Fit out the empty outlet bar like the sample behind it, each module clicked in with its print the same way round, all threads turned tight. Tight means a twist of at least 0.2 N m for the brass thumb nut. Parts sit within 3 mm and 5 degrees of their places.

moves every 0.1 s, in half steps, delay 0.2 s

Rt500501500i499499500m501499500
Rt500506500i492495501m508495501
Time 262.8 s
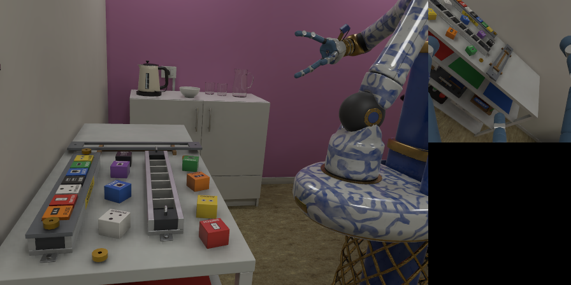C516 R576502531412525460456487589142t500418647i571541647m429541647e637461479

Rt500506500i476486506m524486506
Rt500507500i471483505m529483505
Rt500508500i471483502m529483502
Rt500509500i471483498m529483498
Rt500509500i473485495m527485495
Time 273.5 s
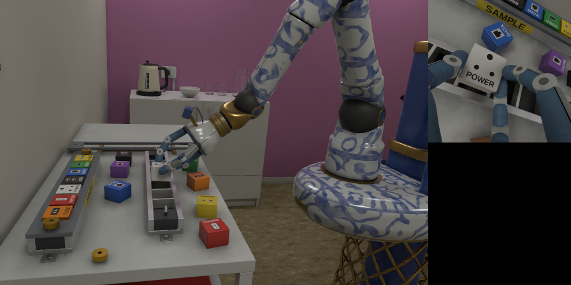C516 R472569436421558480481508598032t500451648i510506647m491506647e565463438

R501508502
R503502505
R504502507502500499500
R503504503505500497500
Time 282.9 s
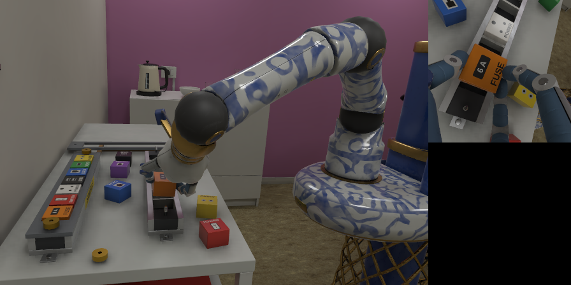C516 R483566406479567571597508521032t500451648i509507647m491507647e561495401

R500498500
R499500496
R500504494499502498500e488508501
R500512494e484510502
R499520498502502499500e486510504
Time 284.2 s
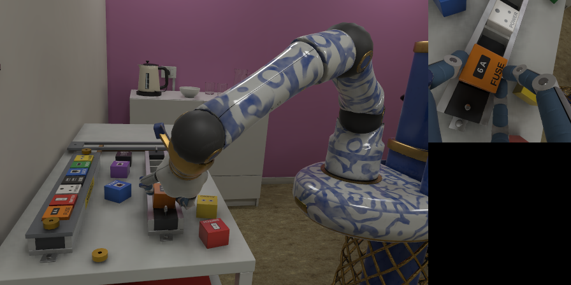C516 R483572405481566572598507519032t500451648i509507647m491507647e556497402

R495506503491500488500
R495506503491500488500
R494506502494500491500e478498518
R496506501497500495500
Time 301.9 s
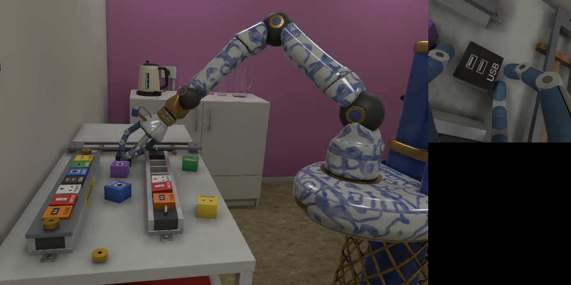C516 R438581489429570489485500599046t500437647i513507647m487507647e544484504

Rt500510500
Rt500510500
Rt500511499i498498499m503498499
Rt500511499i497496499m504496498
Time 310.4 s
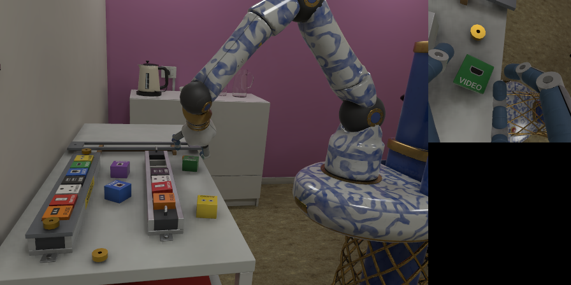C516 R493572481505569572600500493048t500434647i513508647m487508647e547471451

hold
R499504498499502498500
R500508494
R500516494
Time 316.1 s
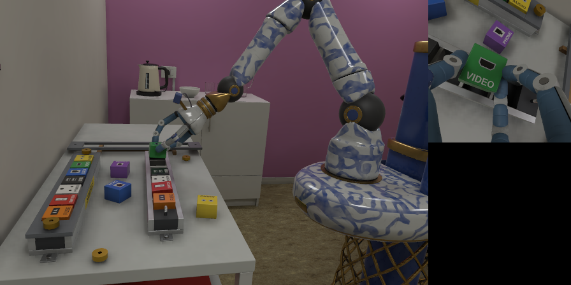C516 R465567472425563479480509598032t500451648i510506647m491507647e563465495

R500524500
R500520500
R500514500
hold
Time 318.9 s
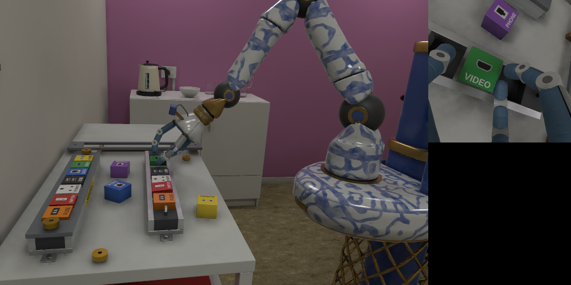C516 R465575473429569488483500598047t500435647i513507647m488508646e558465487

Rt500501500m498499501
Rm497498501
Rm497498501
Rm497498501
Rm497499501
R499500504
R498496509m497500500
R500486506m498502500
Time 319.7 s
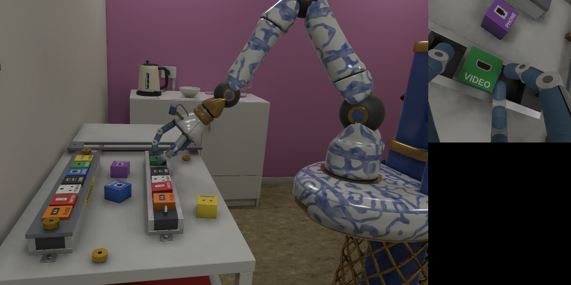C516 R465575473429569488483500598048t500434647i513507647m487507647e558465487

R498474501m500504500
R494460487500492500500i500501500m502502500
R487454475500484500500m502500500
R476466457500470500500
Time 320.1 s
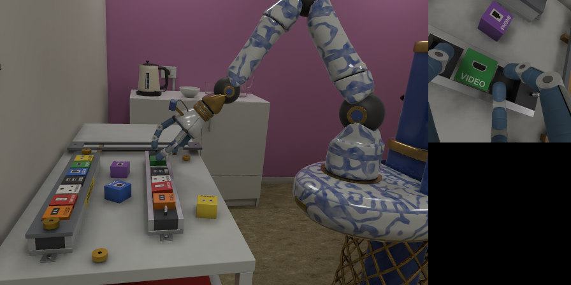C516 R465571473429569487482500598049t500434647i513507647m485509647e560464488

R464486437498458501500t500501500
R450494420499444502500
R442496408497436505500m500499500
R439494403495432505500
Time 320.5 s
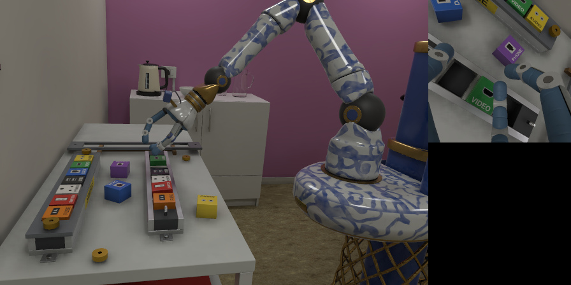C516 R459565462434570470459500591048t500434647i513508647m487508647e561467498

R437496403495432505500
R444502416495440505500
R456514429497452503500
R472526450496466501500
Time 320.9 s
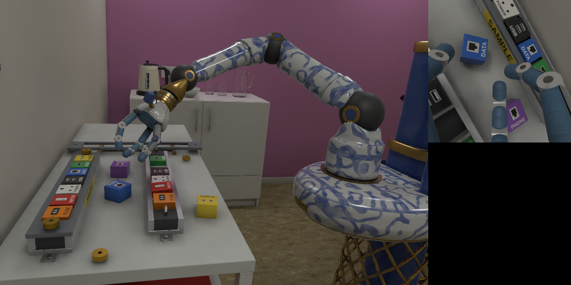C516 R447565441454567442422500562048t500435647i513508647m487508647e546498519

R483536467498480501500
R492532486499492502500
R498522494
R500512500500500500500
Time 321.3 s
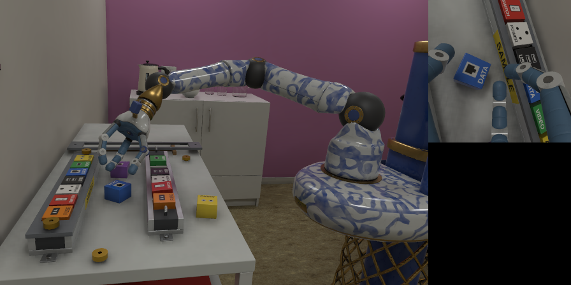C516 R443571432468566432410501543048t500435647i513508647m487508647e534517515

hold
hold
hold
R500504500
R499510498500498500500
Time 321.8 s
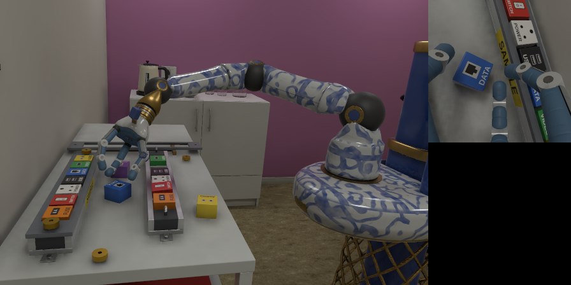C516 R442573431468566432410500543048t500435647i513508647m487508647e533519515

R501518498500496500500
R502524499e497526503
R500528500e499526504
R500528500e499520502
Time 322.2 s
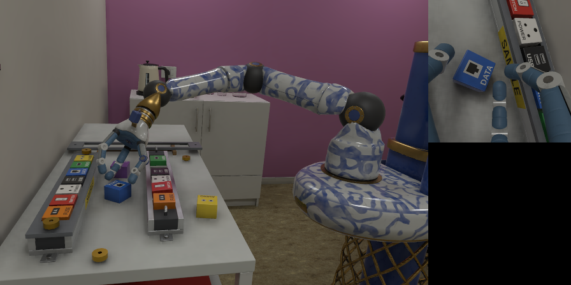C516 R443576431469566431409500542048t500435647i513508647m487508647e532521514

R500524500e498514501
R500516500e500508500
R500508500e500504500
hold
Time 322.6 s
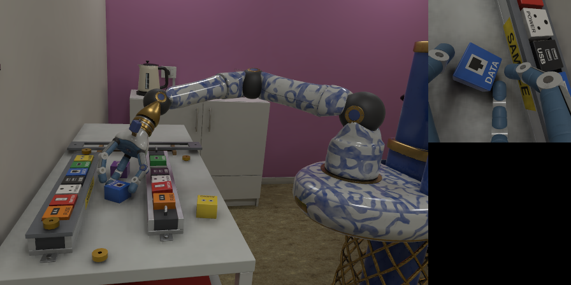C516 R443581431469566431409500542048t500435647i513508647m487508647e532525515

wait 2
Rt500510501i498498500m503499500
hold
Rt500510501i497498500m503499500
Rt500510500i497498500m503498500
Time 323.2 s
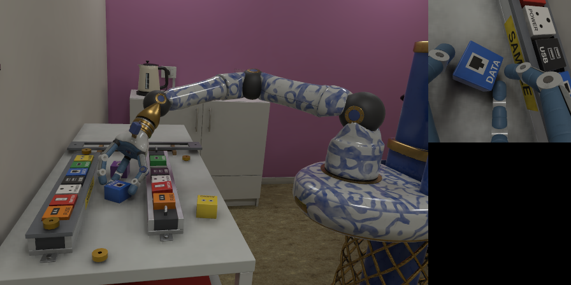C516 R443582431469566431409500542046t500437647i513508647m487507647e532526515

Rt500510500
Rt500510499i498499499
Rt500510499i496498498m502497499
Rt500511499i495496498m503495498
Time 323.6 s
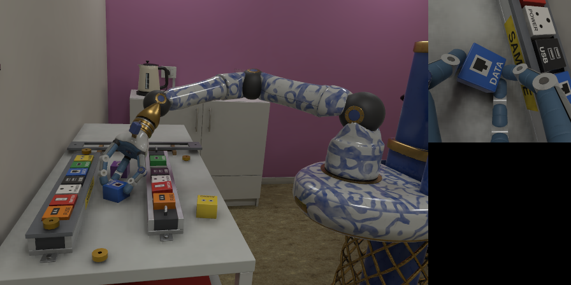C516 R443582431469566431409500542034t500449648i510506648m490506647e532526515

Rt500511499i496494497m504494497
Ri497493497m503493497
hold
Ri497493497m503493497
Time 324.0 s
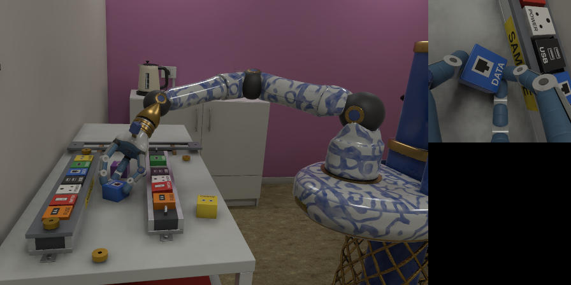C516 R443582431469566431409500542032t500452648i509507647m490507648e532526515

R500498500
R500488500
R500472500
R502452499
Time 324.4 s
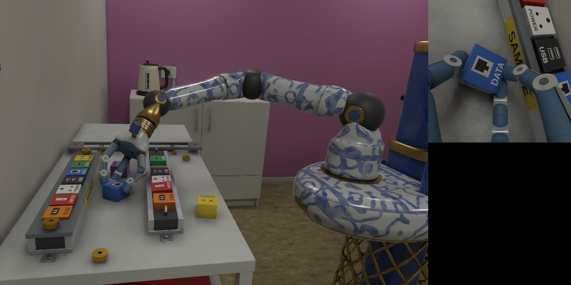C516 R443582431469566431409500542032t500451648i509507647m491507647e532526515

R504436501498504501500
R509432502498512501500
R512438507498524501500
R519460509498538501500
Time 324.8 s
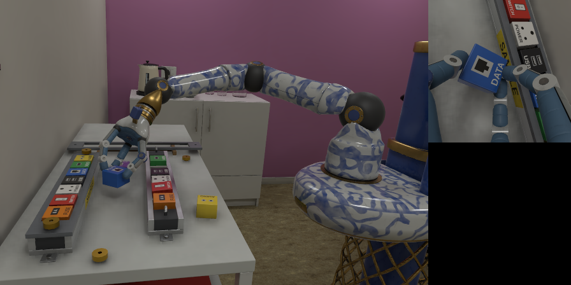C516 R443571431467565432410500544032t500451648i509507647m491507647e533520515

R526482514498552499500
R534498511498558499500
R537506513497562497500
R533504516496564499500
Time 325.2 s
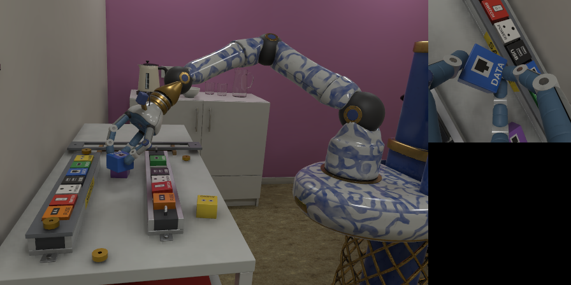C516 R446564434448565444427501569032t500451648i509507647m491507647e541499514

R526494520496566501500e546384295
R522486521497568505500e545428320
R525490522499568502500e541460346
R527496522499568502500
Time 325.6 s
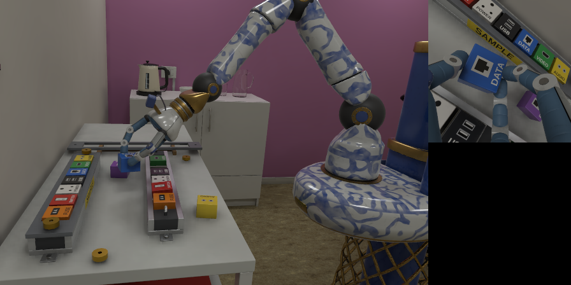C516 R453564438429564471465504594032t500451648i509507647m491507647e551468480

R527500517501570502500
R529504517500570500500
R530504513500570500500
R528504513501570502500
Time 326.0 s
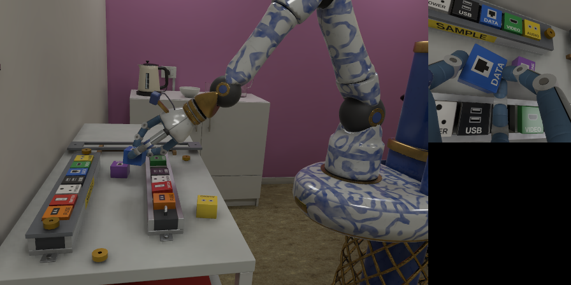C516 R458563444421561507513505599032t500451648i509507647m491507647e559462452

R528506511502572501500
R530508511502574499500
R530508511500572500500
R528506511500572500500
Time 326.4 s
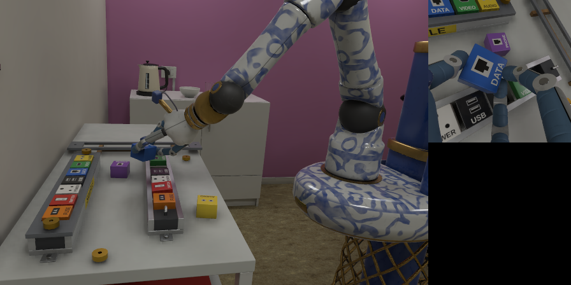C516 R464562449433559545560507580032t500451648i509507647m491507647e562465434

R523506510502566499500
R521508507502560499500
R516514506502546499500
R509520504500532500500
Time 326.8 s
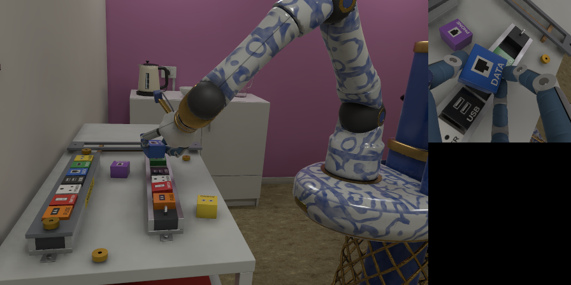C516 R471563454462559572591508541032t500451648i509507647m491507647e556472428

R504522501500518500500
R502520499500508500500
hold
hold
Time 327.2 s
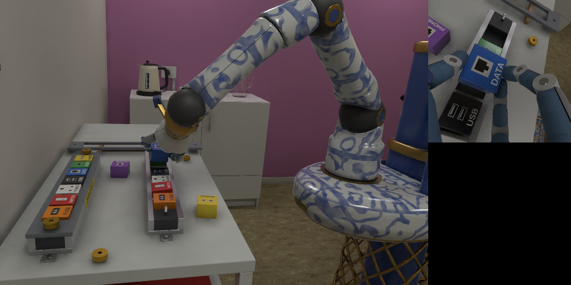C516 R473566455478558578597508521032t500451648i509507647m491507647e549479425

R500500500500500500500
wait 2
R497498495501500498500
R495502491503502497500
R496512493
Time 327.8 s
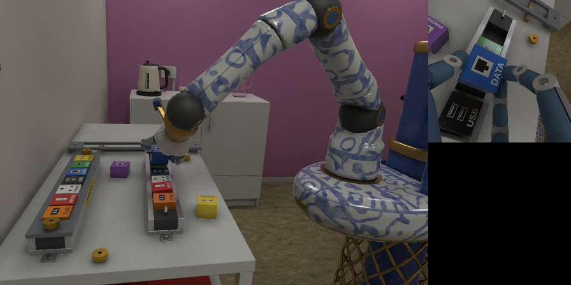C516 R473567455478558578597508521032t500451648i509507647m491507647e549480425

R498520499
R501522502
R500520500
R500514500
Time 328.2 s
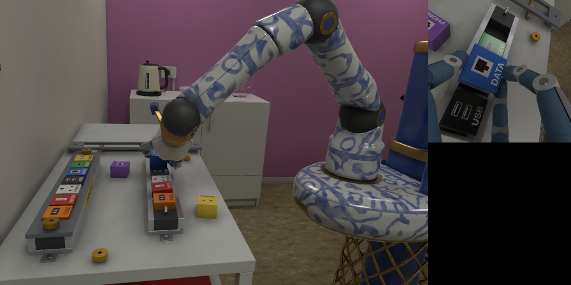C516 R472570454480557580598507520032t500451648i509507647m491507647e547483424

R500506500
R505502497
R507502494
R503504497497500495500
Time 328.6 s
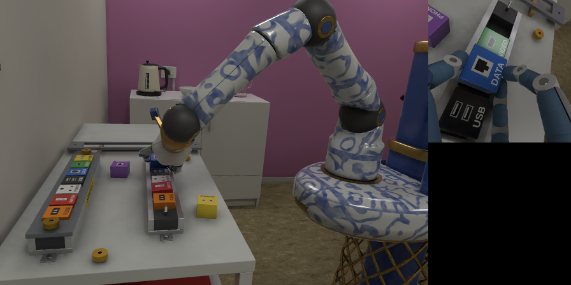C516 R472573454480557579598507520032t500451648i509507647m491507647e546485423

R499504502493500489500
R497504503491500488500
R497502503491500490500
R496502501494500491500
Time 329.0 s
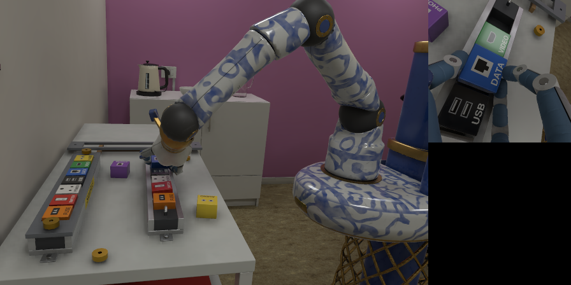C516 R473574454482560578598503520032t500451648i509507647m491507647e545484424

R496500501
hold
hold
Rt500491500i503501500m498501500
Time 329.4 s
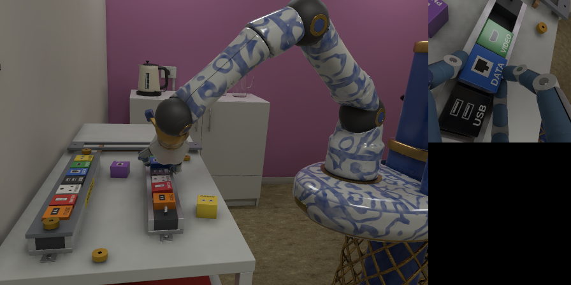C516 R472574454486564575598498520032t500451648i509507647m491507647e543484427

hold
Rt500491500i503502500m497501500
Rt500491499i503502500m498501500
Rt500491499i501501500m499500500
Rt500492499m501500500
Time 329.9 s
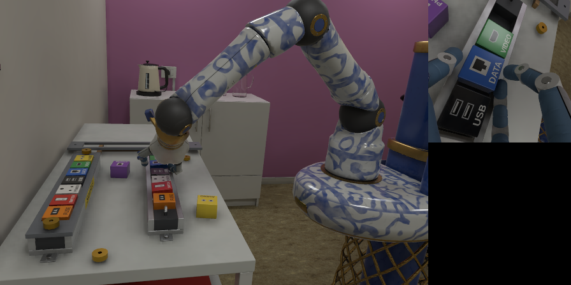C516 R472574454486564575598499520040t500443648i512508647m489508647e544484427

Rm501499500
Rt500496500
hold
hold
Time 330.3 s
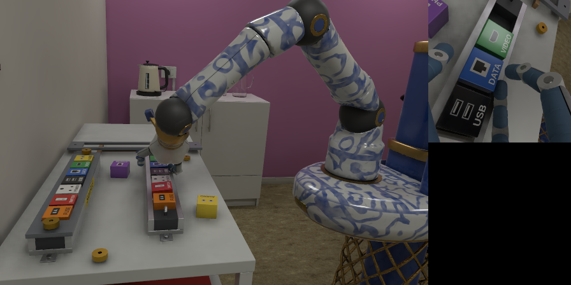C516 R472574454486564575598499520048t500433647i513508647m488508647e544484427

Rm501499500
hold
R501500502m502498500
R504498501
R507494502m501498499
R506484500m500500499
R504474499499498498500t500502500m498501500
R508464492499490498500t500503500m497502500
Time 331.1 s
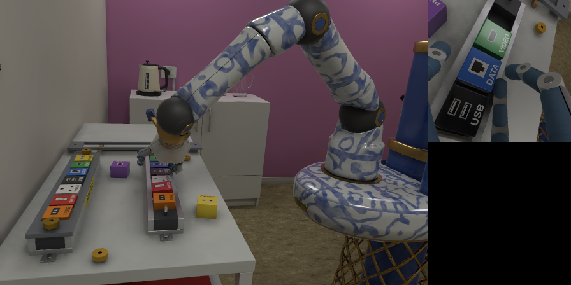C516 R473574454486564575598499520048t500431647i513508647m490506647e544483427

R517458485498478501500i500499500
R528468472498464501500t500502500m498501500
R537484461496452499500
R545496451495440497500
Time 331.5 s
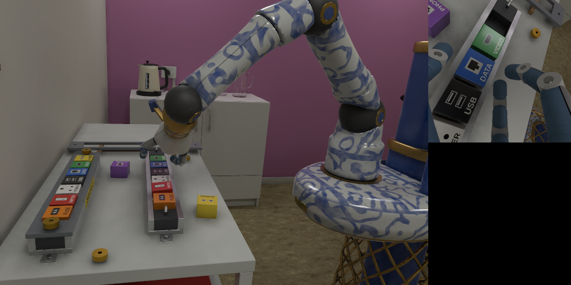C516 R475567452480565574596498528048t500433647i513508647m488507647e549477429

R552498447495432497500
R553500444495428495500
R553500444495428495500
R551500445495428495500
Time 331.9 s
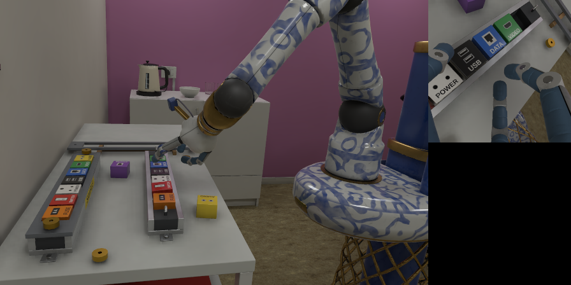C516 R483565442453567557577499564048t500434647i513508647m487508647e565465433

R551500445495428495500
R547504450497434495500
R538510457498444494500
R526522466498458494500
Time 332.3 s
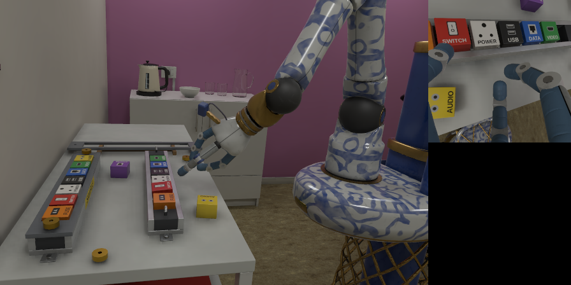C516 R494565429433570524533500594048t500434647i513508647m487508647e578456443

R519532478499472496500
R510530489499484498500
R503522495
hold
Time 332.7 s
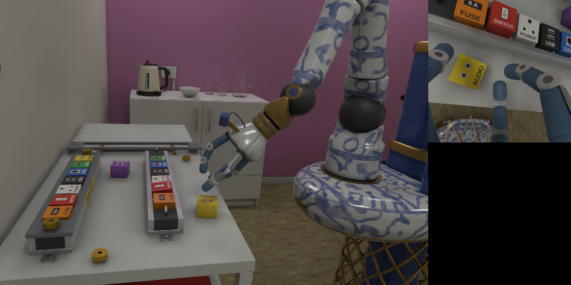C516 R501569422432573502502499600048t500434647i513508647m487508647e581455446

hold
R500500500
hold
hold
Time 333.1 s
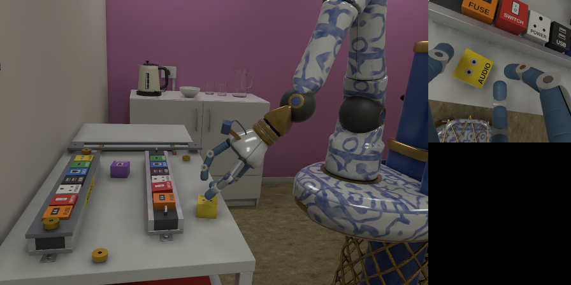C516 R501572421432573500499500600048t500434647i513508647m487508647e579456445

R499504498
R499510496498502501500
R499516496
R499522496500502500500
R499528498
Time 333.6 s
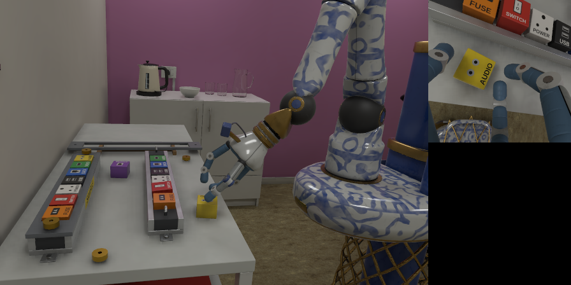C516 R501574420432573500500500600048t500434647i513508647m487508647e578456444

R500528500
R501522502
R500514500
hold
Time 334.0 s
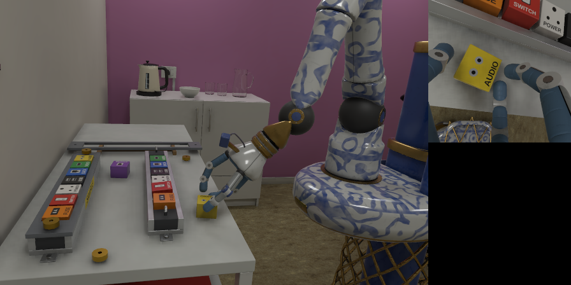C516 R501579420432573500501500600048t500434647i513508647m487508647e573459440

R500502500
hold
hold
Rt500510501i497498500m502498500
hold
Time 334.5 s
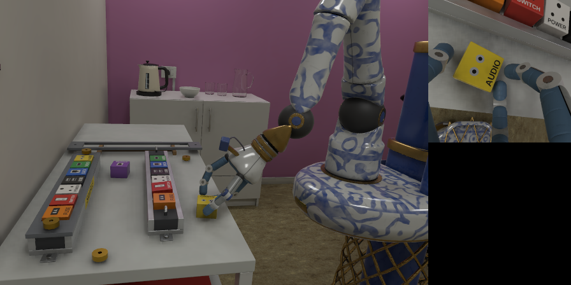C516 R501581420432573500501500600048t500434647i513508647m487508647e571460438

Rt500510501m502498500
Rt500510500i497498500m503498500
Rt500510500i498499500
Rt500510500
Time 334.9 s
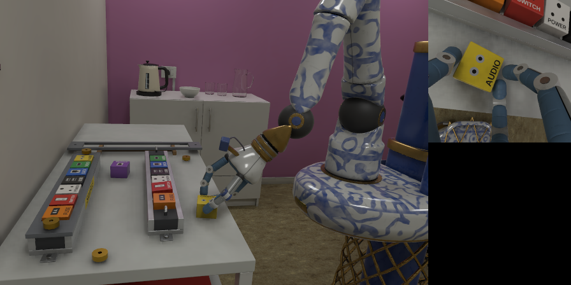C516 R501581420432573500501500600038t500444648i510506647m489506647e571460438

Rt500510499i498498499m503498499
Rt500511499i497496498m504496498
Rt500511499i497495498m504494497
Ri498493497m504493497
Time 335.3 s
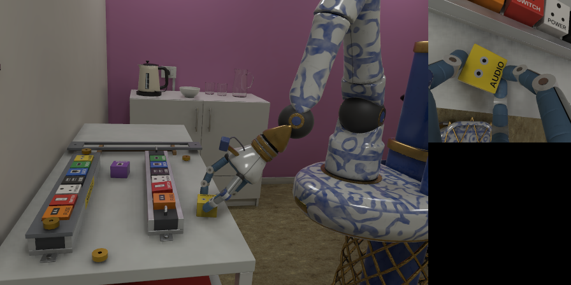C516 R501581420432573500500500600033t500451648i509507648m490507648e572460438

Rt500511498i497493497m503493497
hold
R500498500
R500486500
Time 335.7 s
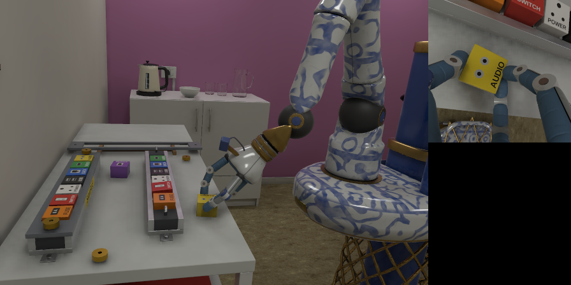C516 R501581420432573500501500600032t500452648i509507647m491507647e571460438

R501470502500502500500
R499446504500504500500
R495432512500508500500
R484434527498518501500
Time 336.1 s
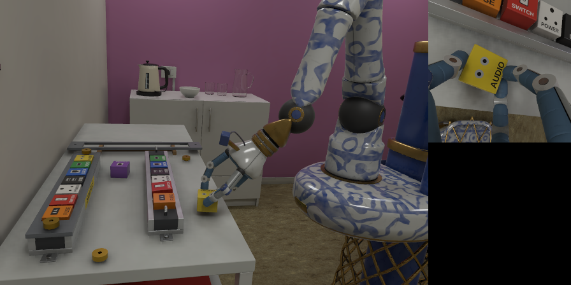C516 R501577420432573501501500600032t500452647i509507647m491507647e574458440

R473446547499532502500
R459468569497550503500
R446486591497564505500
R438498602500572506500e453520463
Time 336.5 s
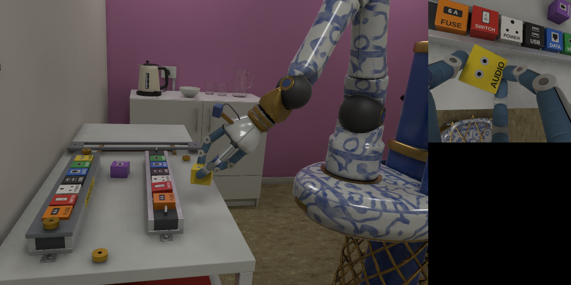C516 R497564428432572511518502598032t500452647i509507647m491507647e582454448

R436500608500576506500e441528458
R434500609500576506500
R433500611502576508500
R434500607502574508500
